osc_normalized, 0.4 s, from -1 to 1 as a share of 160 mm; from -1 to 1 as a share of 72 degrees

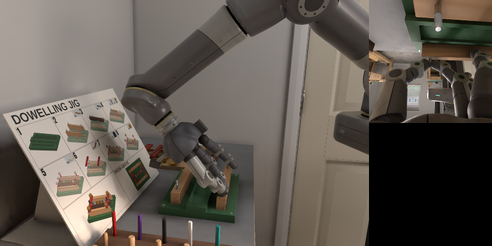R 518 17 934, -63 25 -74, -38 -93 1, 1, tips 0 -14 175, 30 95 176, 0 10 177, -30 95 176. Base. Camera 743 673 1243, -20 -95 -23, -98 20 2

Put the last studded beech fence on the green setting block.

[0.008, -0.005, -0.010, 0.007, 0.019, 0.001, 1.00, 0.000, 0.000, 0.000, 0.000, 0.000, 0.000, 0.000, 0.000, 0.000, 0.000, 0.000, 0.000, 0.000, 0.000, 0.000]
